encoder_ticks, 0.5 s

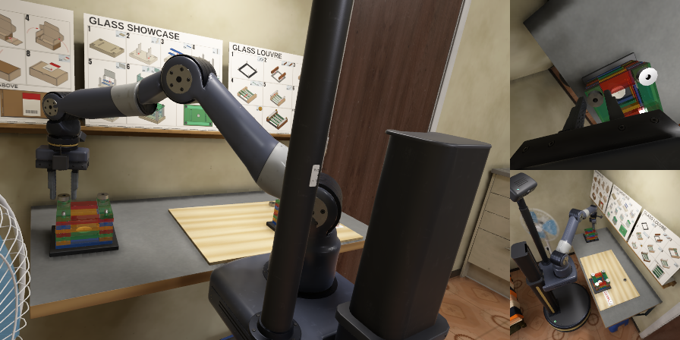R joints -43 60 43 0 77 -123, 518 424 112, 0 0 -100, -24 -97 -1, 36. Torso joints 527. Base. Camera -428 488 463, 80 -54 -26, -52 -84 14
1562,2729,2537,2049,2921,646,36,527,0,0,2048

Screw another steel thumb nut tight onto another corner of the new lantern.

1563,2730,2535,2049,2923,631,17,527,0,0,2048
